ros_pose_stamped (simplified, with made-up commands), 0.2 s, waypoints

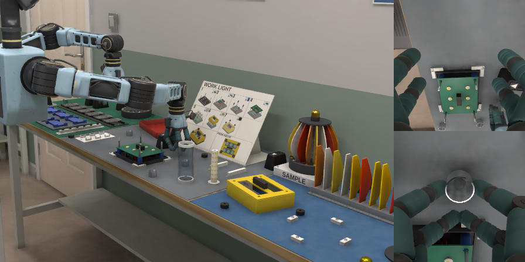R 575 -211 32, 0 -1 -100, 3 -100 1, 22, tips 19 -19 130, 19 20 131, -19 6 127, -19 -6 127. L 457 43 187, 0 0 -100, 100 -4 0, 80, tips 19 48 131, 19 -48 131, -19 -48 131, -19 48 131. Base. Camera -567 -1697 604, 62 74 -26, 77 -64 2
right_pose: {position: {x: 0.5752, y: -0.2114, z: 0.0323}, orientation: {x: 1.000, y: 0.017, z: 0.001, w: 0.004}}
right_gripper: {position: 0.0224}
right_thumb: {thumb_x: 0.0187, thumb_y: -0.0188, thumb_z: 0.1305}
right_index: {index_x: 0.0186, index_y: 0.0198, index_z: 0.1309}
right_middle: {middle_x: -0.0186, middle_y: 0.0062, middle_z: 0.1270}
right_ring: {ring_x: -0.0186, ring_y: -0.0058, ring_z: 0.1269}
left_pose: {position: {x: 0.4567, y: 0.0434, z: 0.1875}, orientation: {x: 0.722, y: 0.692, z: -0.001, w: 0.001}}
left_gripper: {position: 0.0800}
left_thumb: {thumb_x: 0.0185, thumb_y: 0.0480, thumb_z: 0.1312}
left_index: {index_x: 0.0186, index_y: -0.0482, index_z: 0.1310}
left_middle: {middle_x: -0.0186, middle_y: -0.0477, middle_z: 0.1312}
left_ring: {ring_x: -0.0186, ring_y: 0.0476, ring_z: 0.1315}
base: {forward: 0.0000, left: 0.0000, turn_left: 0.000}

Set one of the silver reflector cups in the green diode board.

right_pose: {position: {x: 0.5473, y: -0.2021, z: 0.0800}, orientation: {x: 1.000, y: 0.016, z: -0.001, w: 0.002}}
right_gripper: {position: 0.0075}
right_thumb: {thumb_x: 0.0187, thumb_y: -0.0059, thumb_z: 0.1255}
right_index: {index_x: 0.0186, index_y: 0.0000, index_z: 0.1229}
right_middle: {middle_x: -0.0186, middle_y: -0.0011, middle_z: 0.1235}
right_ring: {ring_x: -0.0186, ring_y: 0.0014, ring_z: 0.1235}
left_gripper: {position: 0.0807}
left_thumb: {thumb_x: 0.0185, thumb_y: 0.0482, thumb_z: 0.1312}
left_index: {index_x: 0.0186, index_y: -0.0481, index_z: 0.1306}
left_middle: {middle_x: -0.0186, middle_y: -0.0478, middle_z: 0.1313}
left_ring: {ring_x: -0.0186, ring_y: 0.0477, ring_z: 0.1316}
